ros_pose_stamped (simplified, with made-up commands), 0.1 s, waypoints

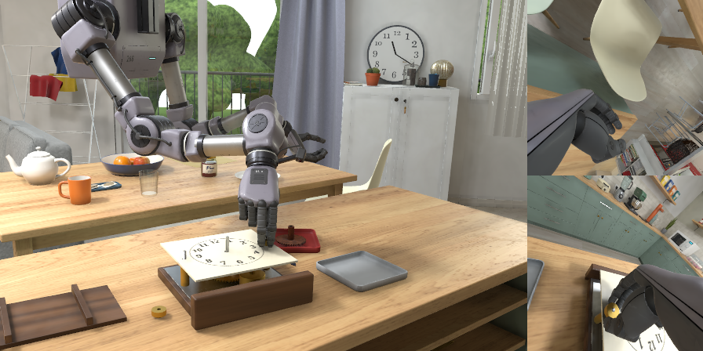R 605 -436 943, 0 0 -100, 28 -96 0, 21, tips 15 27 124, 22 64 125, 5 64 126, -12 43 55, -28 40 51. L 557 308 998, 84 55 4, -3 -2 100, 17, tips 15 -31 124, 22 -62 125, 5 -63 125, -12 -63 121, -32 -64 109. Base. Camera 891 -1374 1301, -29 93 -23, 95 31 2
right_pose: {position: {x: 0.6052, y: -0.4363, z: 0.9430}, orientation: {x: -0.990, y: -0.140, z: 0.000, w: 0.002}}
right_gripper: {position: 0.0215}
right_thumb: {thumb_x: 0.0146, thumb_y: 0.0272, thumb_z: 0.1239}
right_index: {index_x: 0.0219, index_y: 0.0637, index_z: 0.1253}
right_middle: {middle_x: 0.0050, middle_y: 0.0636, middle_z: 0.1262}
right_ring: {ring_x: -0.0118, ring_y: 0.0430, ring_z: 0.0553}
right_little: {little_x: -0.0277, little_y: 0.0399, little_z: 0.0513}
left_pose: {position: {x: 0.5573, y: 0.3078, z: 0.9982}, orientation: {x: 0.330, y: 0.611, z: 0.633, w: 0.343}}
left_gripper: {position: 0.0166}
left_thumb: {thumb_x: 0.0151, thumb_y: -0.0309, thumb_z: 0.1242}
left_index: {index_x: 0.0218, index_y: -0.0624, index_z: 0.1252}
left_middle: {middle_x: 0.0050, middle_y: -0.0627, middle_z: 0.1254}
left_ring: {ring_x: -0.0122, ring_y: -0.0630, ring_z: 0.1215}
left_little: {little_x: -0.0316, little_y: -0.0637, little_z: 0.1094}
base: {forward: 0.0000, left: 0.0000, turn_left: 0.000}

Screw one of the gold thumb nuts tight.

right_pose: {position: {x: 0.6049, y: -0.4356, z: 0.9428}, orientation: {x: -0.862, y: -0.506, z: 0.001, w: -0.001}}
right_gripper: {position: 0.0278}
right_thumb: {thumb_x: 0.0141, thumb_y: 0.0250, thumb_z: 0.1238}
right_index: {index_x: 0.0219, index_y: 0.0655, index_z: 0.1253}
right_middle: {middle_x: 0.0050, middle_y: 0.0676, middle_z: 0.1263}
right_ring: {ring_x: -0.0116, ring_y: 0.0421, ring_z: 0.0562}
right_little: {little_x: -0.0273, little_y: 0.0391, little_z: 0.0519}
left_pose: {position: {x: 0.5578, y: 0.3077, z: 0.9982}, orientation: {x: 0.330, y: 0.611, z: 0.633, w: 0.343}}
left_gripper: {position: 0.0165}
left_thumb: {thumb_x: 0.0151, thumb_y: -0.0306, thumb_z: 0.1243}
left_index: {index_x: 0.0214, index_y: -0.0624, index_z: 0.1252}
left_middle: {middle_x: 0.0050, middle_y: -0.0635, middle_z: 0.1251}
left_ring: {ring_x: -0.0119, ring_y: -0.0629, ring_z: 0.1215}
left_little: {little_x: -0.0319, little_y: -0.0631, little_z: 0.1089}
base: {forward: 0.0001, left: 0.0000, turn_left: 0.000}
